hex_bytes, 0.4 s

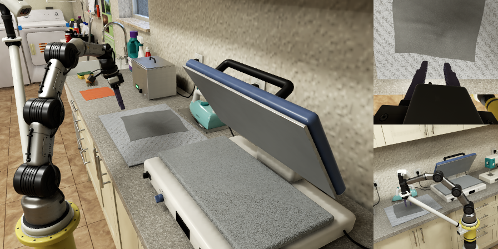R -283 479 1187, 19 98 7, 39 -1 -92, 32. Camera 1509, 0 43 90, 100 0 0

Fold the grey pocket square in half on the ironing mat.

81D3EE9E17EB88E83598F
